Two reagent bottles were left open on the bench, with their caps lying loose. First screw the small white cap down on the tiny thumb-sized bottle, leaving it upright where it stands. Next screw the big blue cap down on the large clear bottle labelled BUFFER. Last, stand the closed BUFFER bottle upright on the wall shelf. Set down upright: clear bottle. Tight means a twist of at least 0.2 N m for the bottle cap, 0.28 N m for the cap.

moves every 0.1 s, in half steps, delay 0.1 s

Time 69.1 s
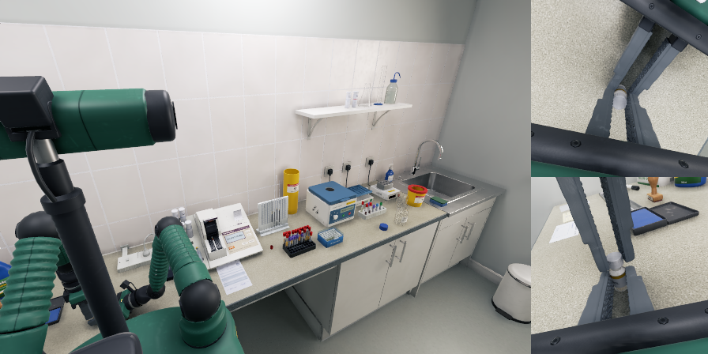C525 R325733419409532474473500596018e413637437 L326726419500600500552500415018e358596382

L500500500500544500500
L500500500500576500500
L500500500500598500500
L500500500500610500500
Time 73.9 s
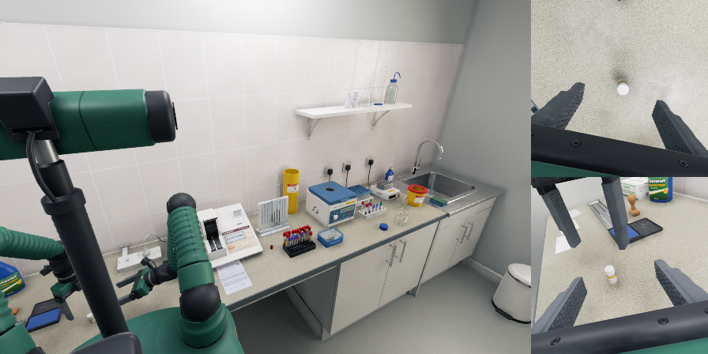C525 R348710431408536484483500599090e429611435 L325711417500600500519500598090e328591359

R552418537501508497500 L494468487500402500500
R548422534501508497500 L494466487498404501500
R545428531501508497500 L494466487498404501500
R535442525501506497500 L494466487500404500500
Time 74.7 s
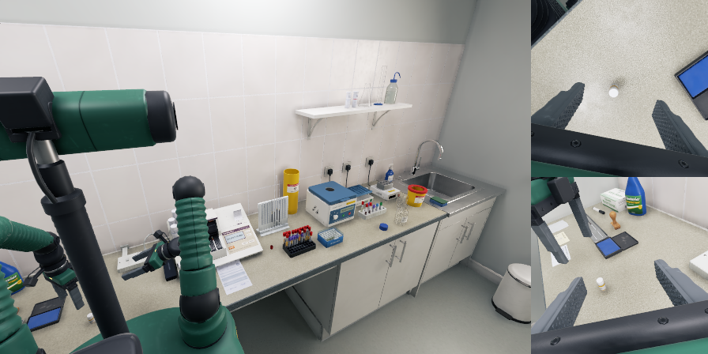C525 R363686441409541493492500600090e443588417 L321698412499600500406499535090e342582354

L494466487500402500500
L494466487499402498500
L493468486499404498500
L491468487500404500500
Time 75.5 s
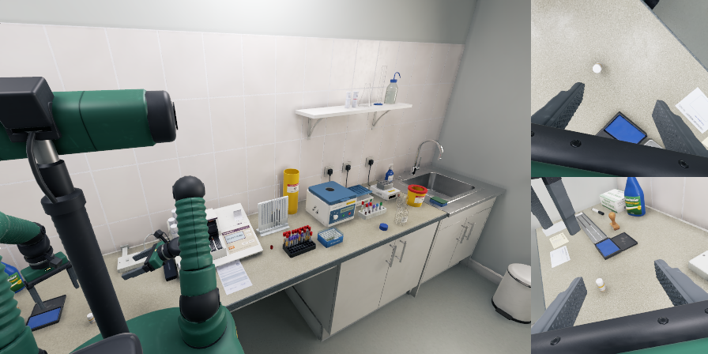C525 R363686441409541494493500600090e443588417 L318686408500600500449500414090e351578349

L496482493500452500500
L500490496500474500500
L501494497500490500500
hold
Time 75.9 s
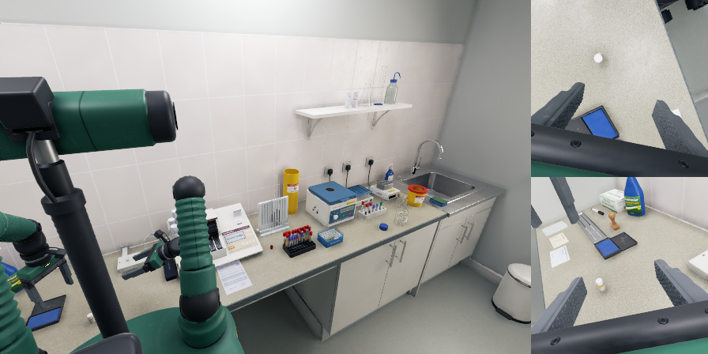C525 R363686441409541494493500600090e443588417 L318683407500600500477500403090e353577348

L499498498500500500500
hold
hold
hold
B500499500
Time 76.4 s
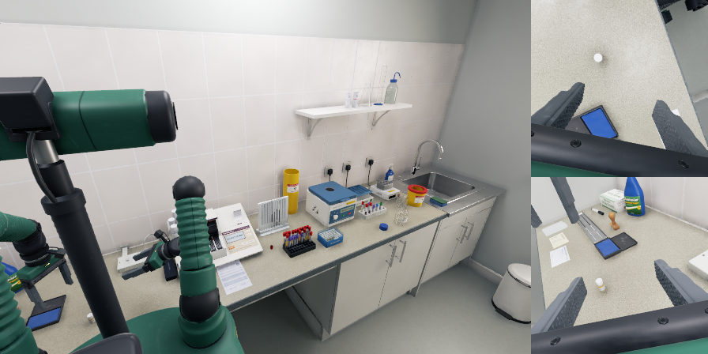C525 R363686441409541494493500600090e443588417 L317683407500600500478500403090e353577348

B499495500
B498490500
B496485500
B495479500
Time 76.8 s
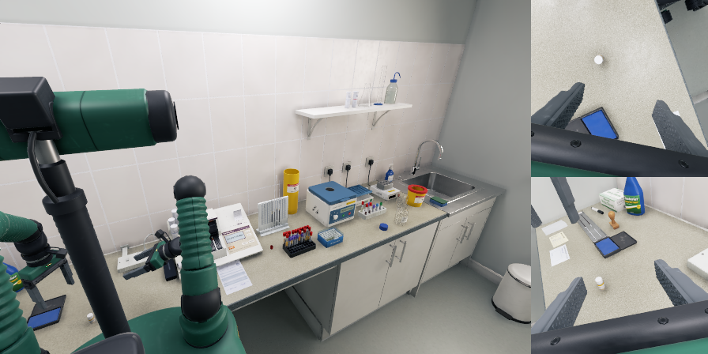C525 R365686442409541494493500600090e445588418 L319683407500600500478500403090e355577349

B494474500
B493469500
B492465500
L504496500 B491461500
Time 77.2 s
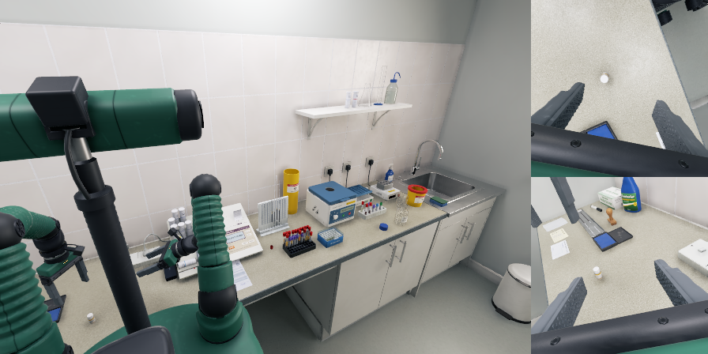C525 R377686445409541494493500600090e456588421 L332683411500600500478500403090e366577351

B489456500
B488452500
B488448500
B487445500
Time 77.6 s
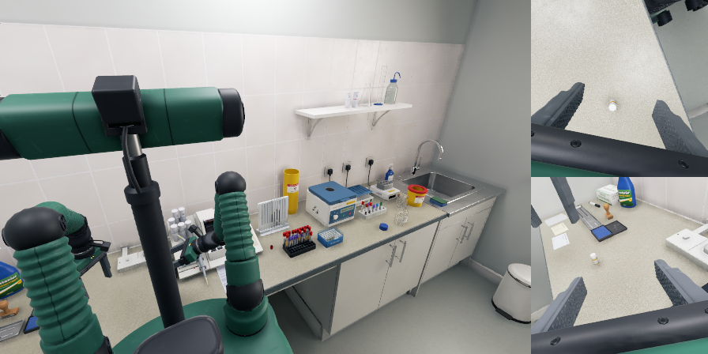C525 R397686450409541494493500600090e475588425 L351683415500600500478500403090e385577356

B486441500
B486438500
B485436500
B484434500
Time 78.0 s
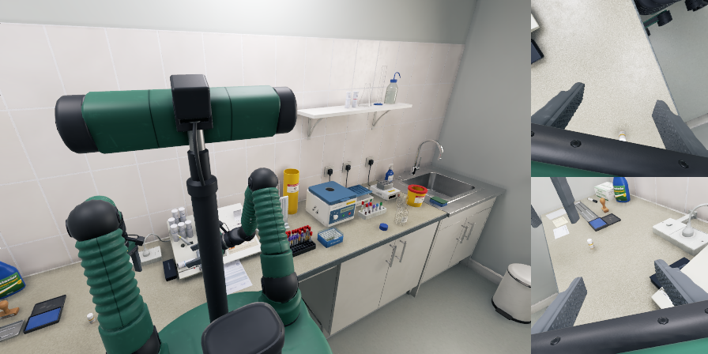C525 R423686457409541494493500600090e500588432 L378683422500600500478500403090e410577363

B484432500
B484430500
B484429500
B483428500
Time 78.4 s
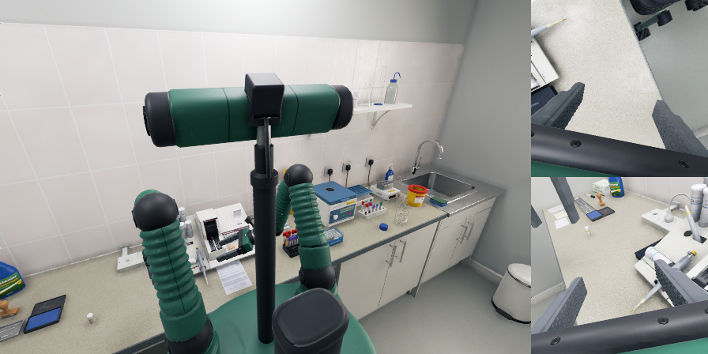C525 R453686465409541494493500600090e530588440 L408683430500600500478500403090e439577370

B483428500
B483428500
B483428500
B483429500
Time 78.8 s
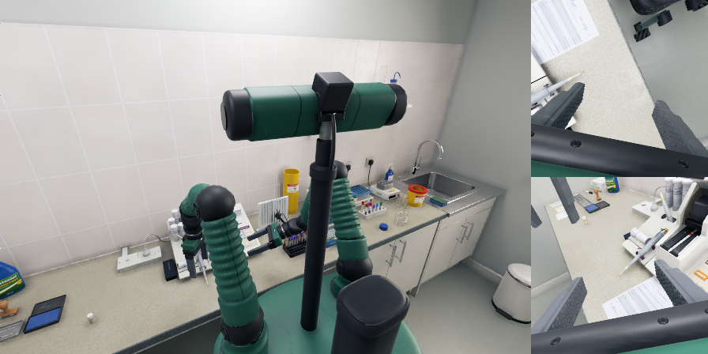C525 R485686473409541494493500600090e561588448 L439683438500600500478500403090e471577378

B484430500
B485432500
B485434500
B485436500
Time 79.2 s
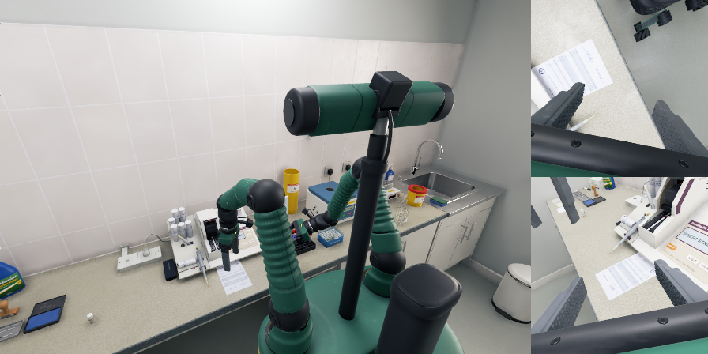C525 R515686481409541494493500600090e592588456 L470683446500600500478500403090e501577386

B485439500
B486442500
B487445500
B488448501
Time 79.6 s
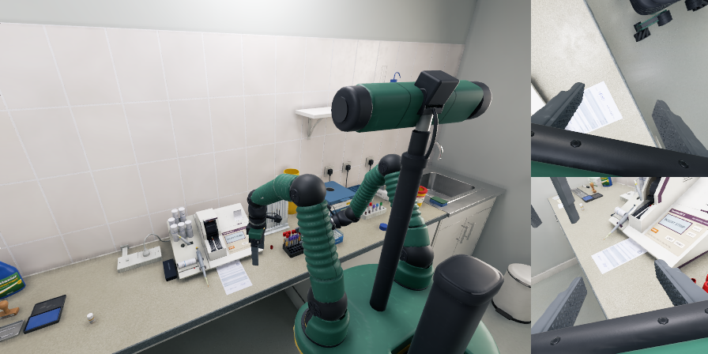C525 R542686487409541494493500600090e618588462 L496683453500600500478500403090e528577393

R496498497 B489452500
B490457500
B491461500
B492465500
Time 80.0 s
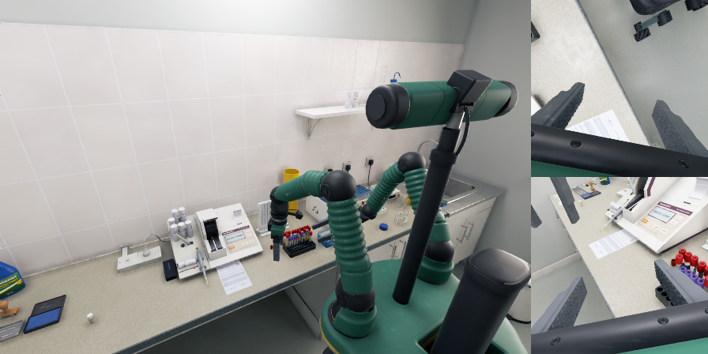C525 R562686493409541493493500600090e639588468 L517683458500600500478500403090e549577399

B493470500
B494476500
B495480500
B497485500
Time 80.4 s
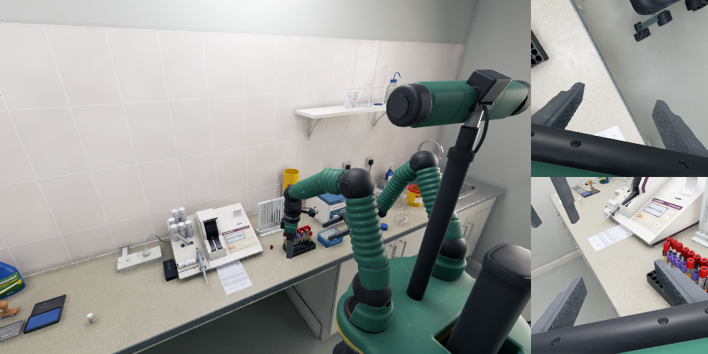C525 R574686496409541493493500600090e653588471 L529683461500600500478500403090e562577402

B498491500
B499496500
B500496498
B503491494
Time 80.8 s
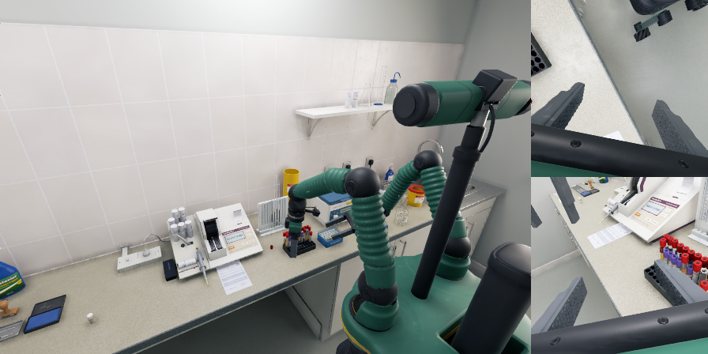C525 R578686497409541493493500600090e657588473 L532683462500600500478500403090e567577403

B505482489
B507473484
B508466479
B510459474
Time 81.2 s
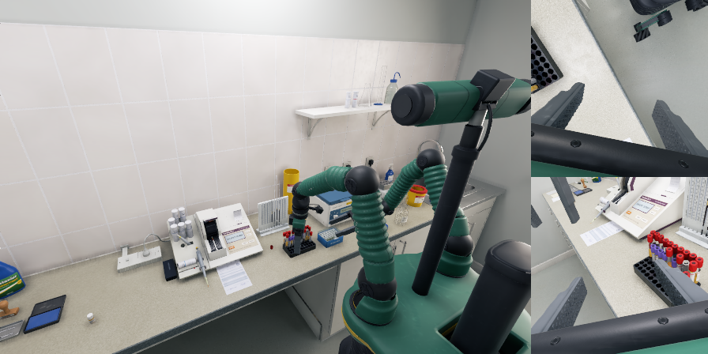C525 R587686504409541497497500600090e665588477 L540684471501600500474500403090e573577410

B512453470
B513448466
B514443463
B515439461
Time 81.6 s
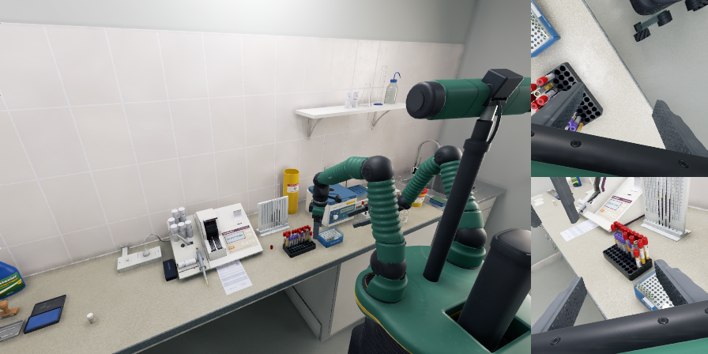C525 R616687523409541506506500600090e689588487 L566683495500600500465500406090e591577429

B515435459
B515433457
B516432456
B516432456
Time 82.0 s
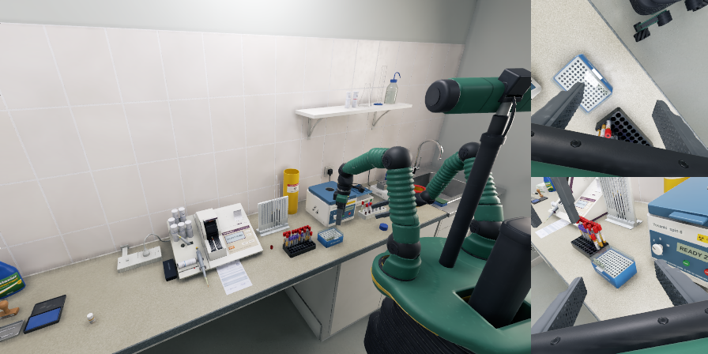C525 R655686543410541517519500598090e722588498 L602683521500600500453500412090e618577452

B516432457
B515434458
B515437460
B514441462
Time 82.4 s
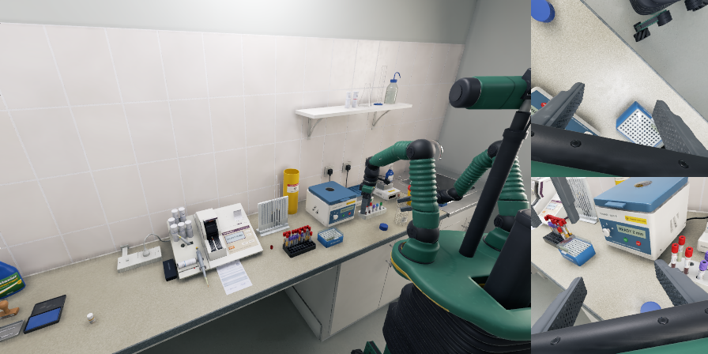C525 R698687558413541529532500595090e758588504 L643683543500600499442499418090e649577473

B513446465
B512451469
B510457473
B509464477
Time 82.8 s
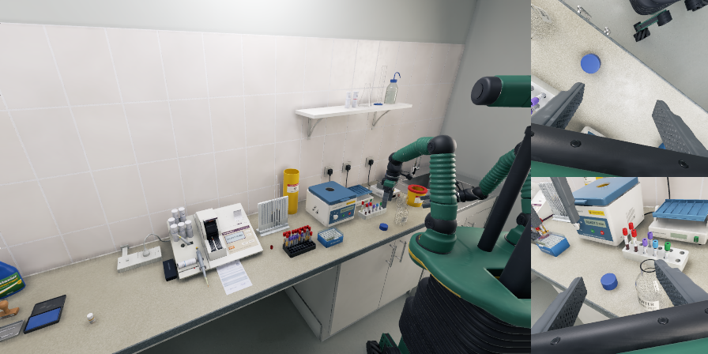C525 R734686565417541537541500591090e789588506 L677683556499600500434499425090e677577486

B507471481
B506479486
B503487491
hold
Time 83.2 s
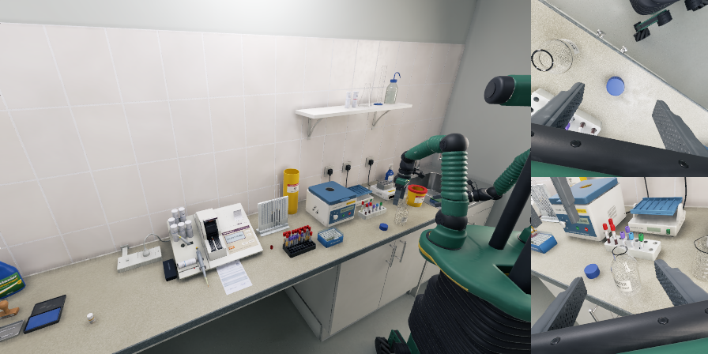C525 R751686568419540542546500589090e805588505 L695683562499600500430499428090e692577493

hold
hold
hold
hold
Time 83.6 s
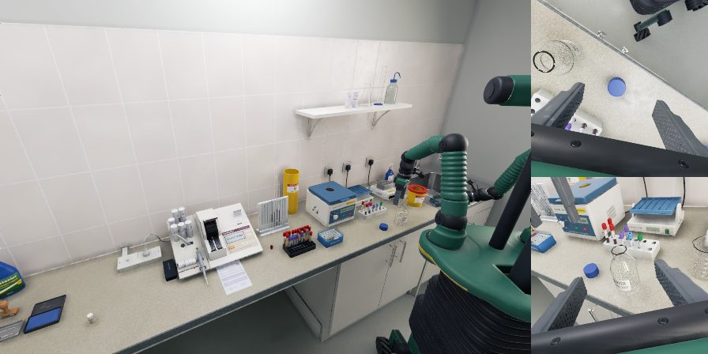C525 R751686567419541542546500589090e807588505 L694683562500600500430500428090e694577493

hold
hold
hold
hold
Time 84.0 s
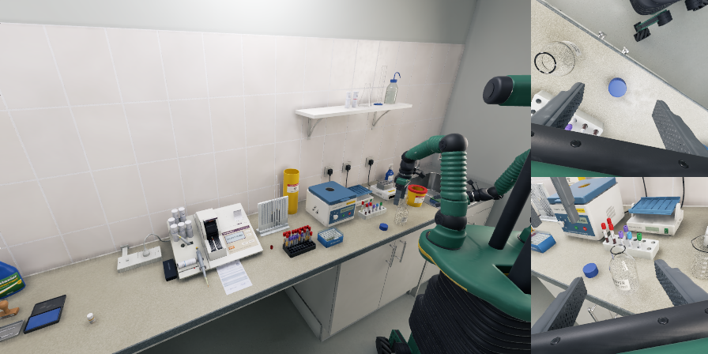C525 R752686568419541542546500589090e807588505 L695683562500600500430500429090e694577493

hold
R496504500 L496508500500496500485
R489512501501502502500 L493520504500492500500
R480526505503504505500 L485540510500484500500
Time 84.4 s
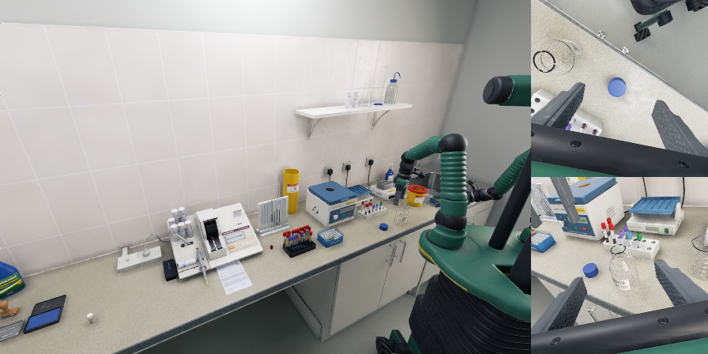C525 R751687568419541542546500589090e807588506 L694684562500600500431500427082e694577494

R473538509504504507500 L480556514500478500500
R465550511506506508500 L475570517502472499500
R461556511507506510500 L475578517502470499500
R459560512507506510500 L476582514500468500500
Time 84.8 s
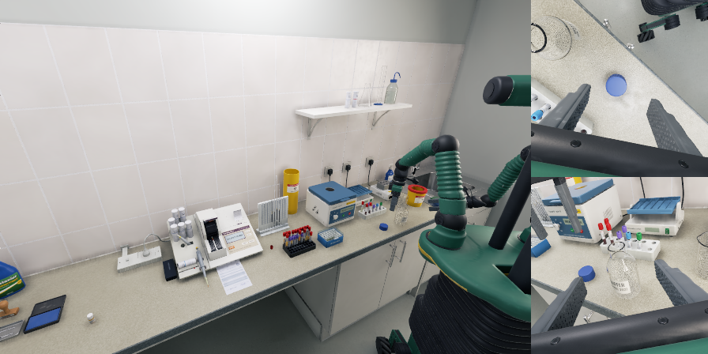C525 R745696570418535546549500587090e808596515 L690697565500600500445500417075e693581502

R461558511507506510500 L481582512501470502500
R464552509504508509500 L485578510503472501500
R470544508504506509500 L488570508503474501500
R478532504504504507500 L493550504502480499500
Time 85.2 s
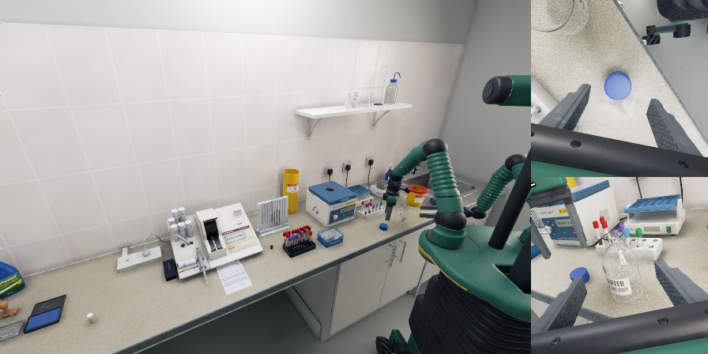C525 R737708573418527551553500585090e808612527 L686715568500600500464500407075e692588514

R486518503 L496530500500486500500
R493506499 L496512497
hold
hold
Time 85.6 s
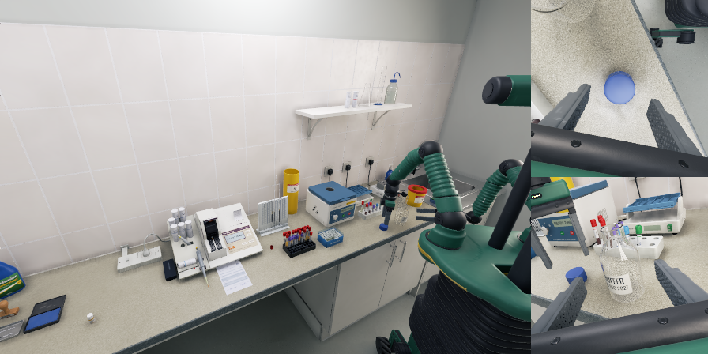C525 R734713574418524552554500584090e807620531 L685721569500600499472500404075e691592519

hold
R502498499 L502498499
R495504503503500501497 L502504499500500500489
R481512512504500504500 L504514498
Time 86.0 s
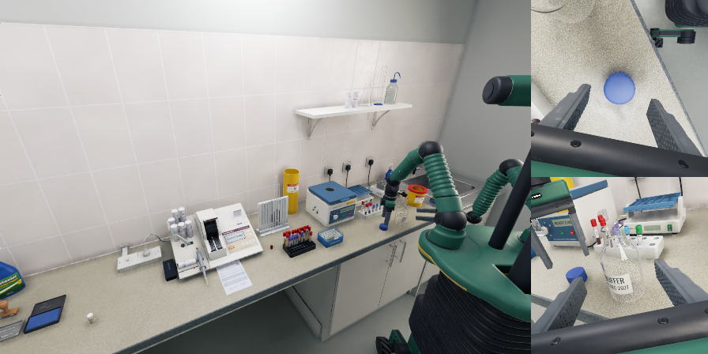C525 R734713574418524552554500584090e807620531 L685721569500600500472500404075e691592519

R466524521506502508500 L504528498
R453536532507502510500 L502540499503500501500
R444538537505500511500 L502544499
R442530536504500509500 L502540499
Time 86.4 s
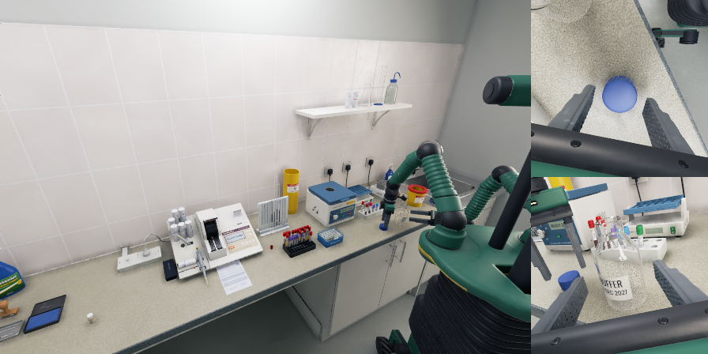C525 R726719579417517553554500584087e805630535 L685728569500600500472500404064e691596523

R447518533 L502528499
R452508528e465522506 L501516497
R462502523e466512503 L501508497
R474498515e479508502
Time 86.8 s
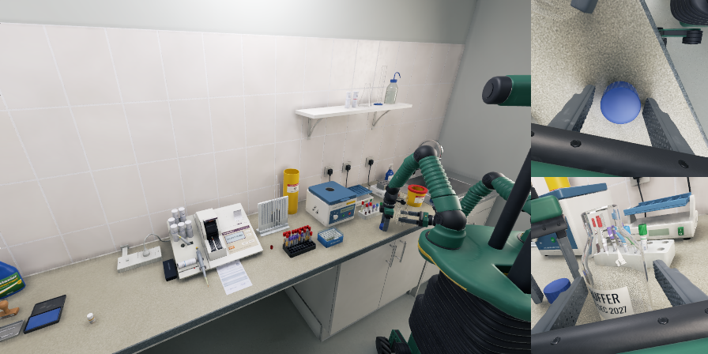C525 R715723586417514553554500584087e798640538 L686734569500600501472500404064e691600526

R486498507
hold
hold
hold
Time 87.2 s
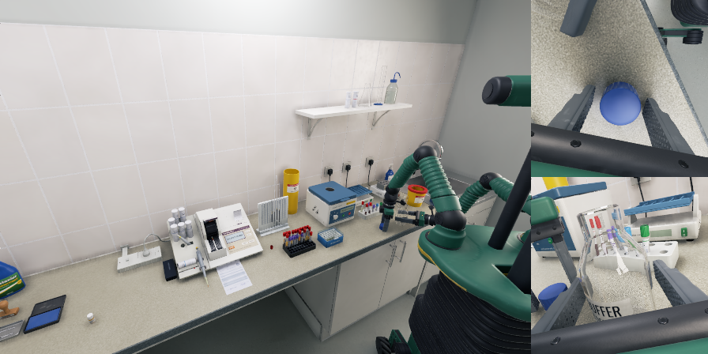C525 R712723588417514554554500584087e795641538 L686735569500600501472501404064e691600527

R502496499500500500460 L501496497500500500460
R502496499500500500460 L501496497500500500460
R502496499503500501460 L502496499500500500460
R501498497503500501460 L502496499500500500460
R501498497500500500490 L501498497500500500490
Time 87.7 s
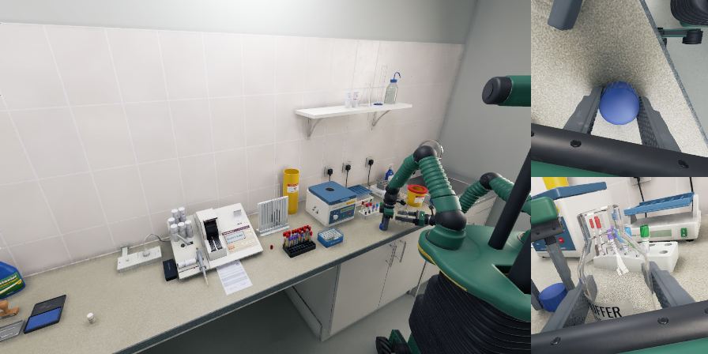C525 R712723588417514554554500584069e795641538 L686734569500600501472501404045e691600526

R501498497500500500490 L501498497500500500490
R501498497500500500490 L502498499500500500490
hold
hold
hold
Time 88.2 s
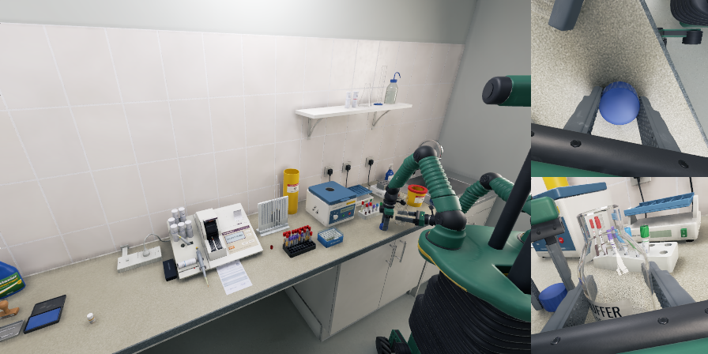C525 R712723588417514554554500584069e795641538 L686735569500600501472500404045e691600527

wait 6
L502490499
L502480499500496500500
L504462498500488500500
L506446499500478500500
L513432503498464501500
